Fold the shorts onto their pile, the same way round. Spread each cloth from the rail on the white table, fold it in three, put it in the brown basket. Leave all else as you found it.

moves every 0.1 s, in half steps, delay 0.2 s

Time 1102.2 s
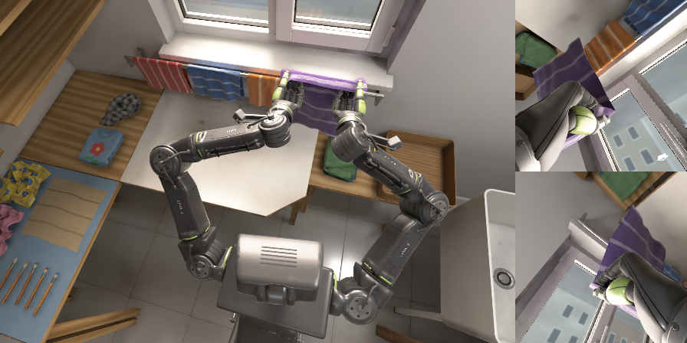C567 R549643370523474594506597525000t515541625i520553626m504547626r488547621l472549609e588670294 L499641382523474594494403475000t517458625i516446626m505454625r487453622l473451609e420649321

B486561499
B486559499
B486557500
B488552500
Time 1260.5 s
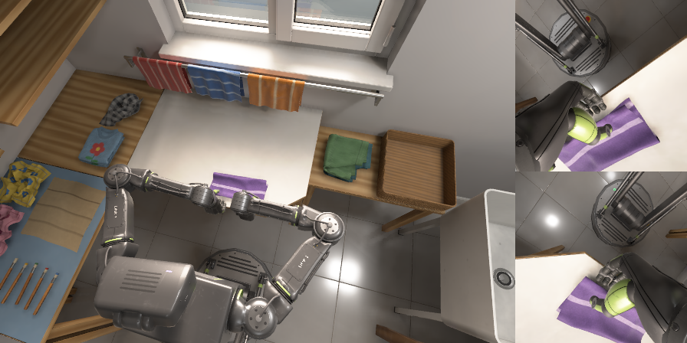C567 R475761320516571568483570431029t515525624i521569625m504568625r488568622l472570609e537701283 L433760330517571568517430569028t515475624i521432625m504431625r488431622l473430609e361699327

hold
hold
hold
R502492502 L498492502500500502500
R502486504498500502500 L499484508498500502500
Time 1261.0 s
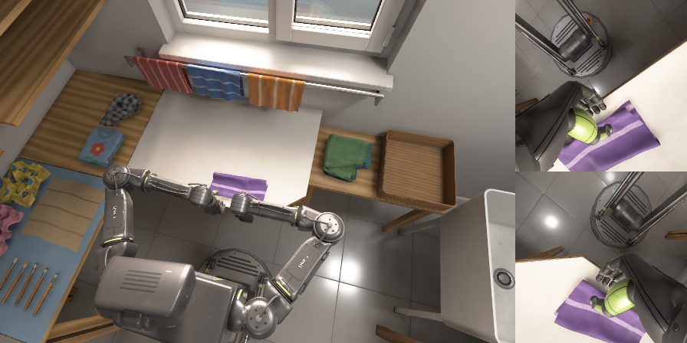C567 R474761318516572568483570430029t515525624i521569625m504568625r488568622l472570609e537701283 L432760329517572568517430570028t515475624i521432625m504431625r488431622l473430609e360699326

R505482510 L498480516
R507480515498502500500 L498478522498498500500
R508484521498502500500 L501484530498498502500
R509492527498500500500 L505492536496500502500
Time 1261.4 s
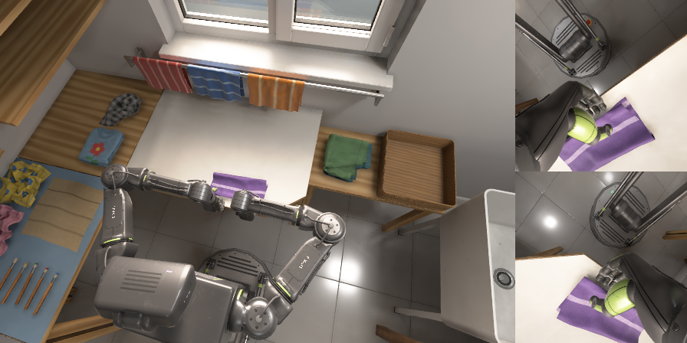C567 R476757321516573567482568429029t515525624i521569625m504568625r488568622l472570609e537700283 L432756333516573567517431571028t515475624i521432625m504431625r488431622l473429609e359697326

R509496533498500500500 L508496537
R509498535498500500500e493494507 L509500535498500500500
R507506528e495496507 L507506528e508500503
R503512516 L503510516e506500501
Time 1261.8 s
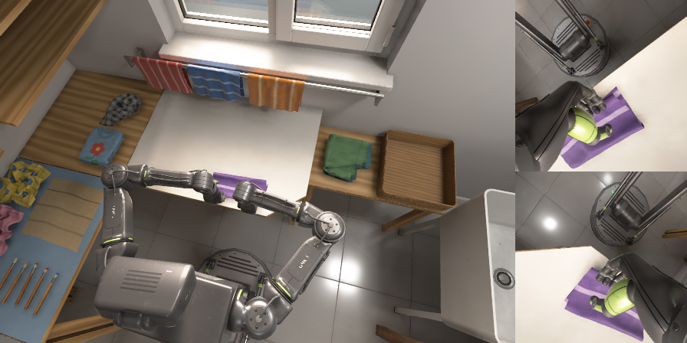C567 R478757328516574565482567428029t515525624i521569625m504568625r488568622l472570609e536699283 L434756341515575565518433572028t515475624i521432625m504431625r488431622l473429609e361697327

R501514506500500500500 L503514508
R500516502 L500516502
R500510500 L500510500
hold
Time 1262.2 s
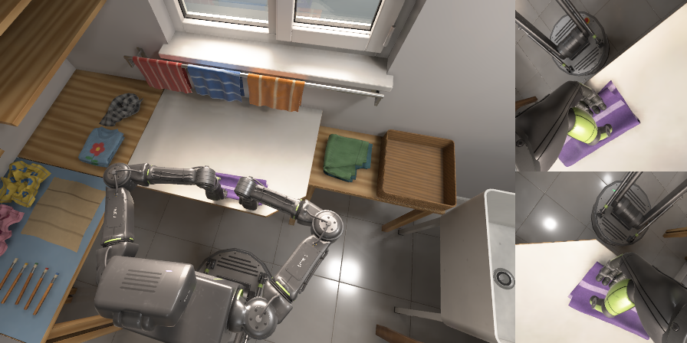C567 R478760330516575565482567428029t515525624i521569625m504568625r488568622l472570609e535700284 L434759344515575565518433572028t515475624i521432625m504431625r488431622l473429609e362698327

hold
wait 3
R500500498
L498500498
R500500498
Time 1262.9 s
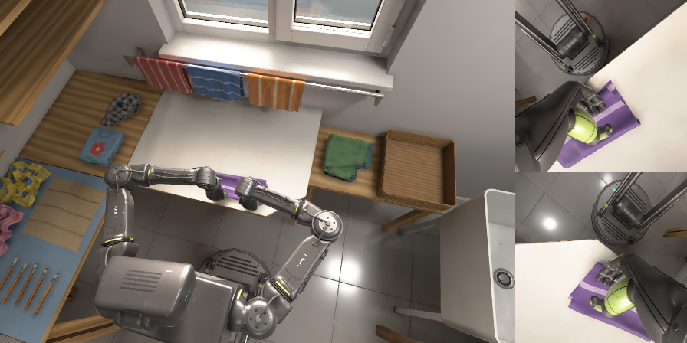C567 R478761330516575565482567428029t515525624i521569625m504568625r488568622l472570609e535700284 L434760344515574565518433572028t515475624i521432625m504431625r488431622l473429609e362699327

R500500498 L500500498
L500500498
R500500498 L500502498
R500500498
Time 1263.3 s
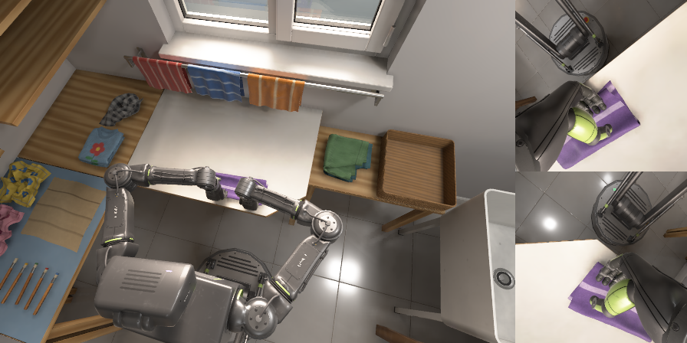C567 R478761330516575565482567428029t515525624i521569625m504568625r488568622l472570609e535701284 L434760344515574565518433572028t515475624i521432625m504431625r488431622l473429609e362699327

R500500498 L500500498
R497500494 L499500492
R497500488 L497500486
R497500484 L497500486
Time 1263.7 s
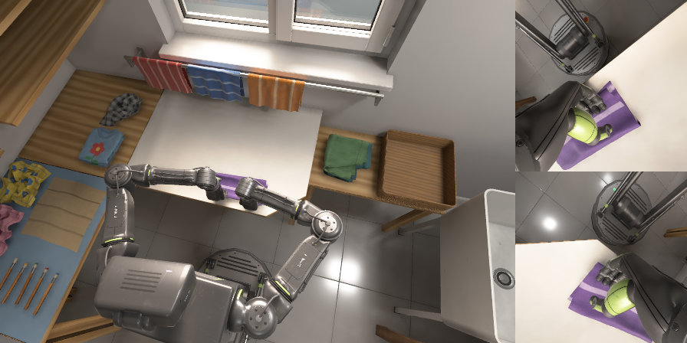C567 R478762330516575565482567428029t515525624i521569625m504568625r488568622l472570609e535701284 L434761343515574565518433572028t515475624i521432625m504431625r488431622l473429609e362699327

R497500484 L497500486
R497500484 L497500484
R497500486 L495500484
R497502486 L495500486
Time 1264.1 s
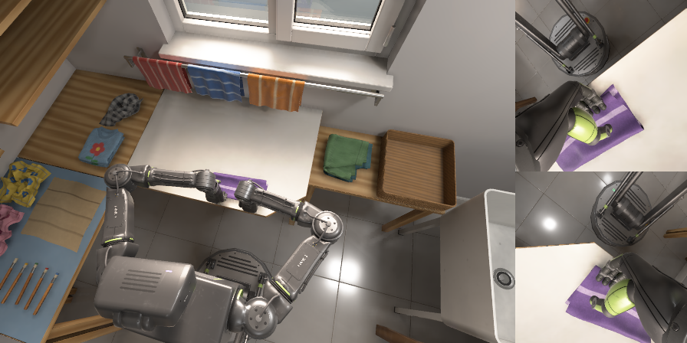C567 R477762327516575565482567428029t515525624i521569625m504568625r488568622l472570609e536701283 L434761341515574565518433572028t515475624i521432625m504431625r488431622l473429609e361699327

R497502486 L497500486
R497500486 L497500484
R497500484r500501500 L497500484
R495500484 L497500486
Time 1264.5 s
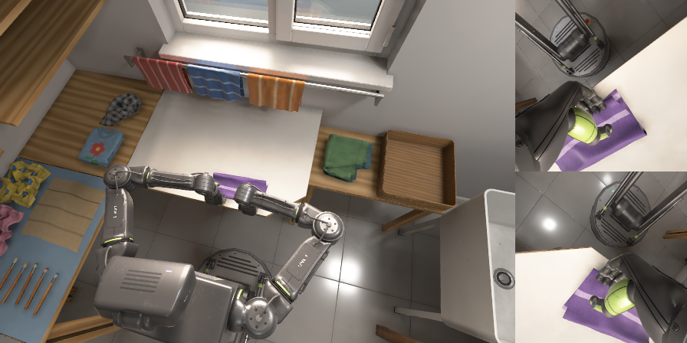C567 R477763325516575565482567428029t515525624i521569625m504568625r488568622l472570609e536702283 L433761338515574565518433572028t515475624i521432625m504431625r488431622l473429609e361700326

R495500486 L497502486
R497502486 L497502486
R497502484 L497500484
R497500484 L497500484
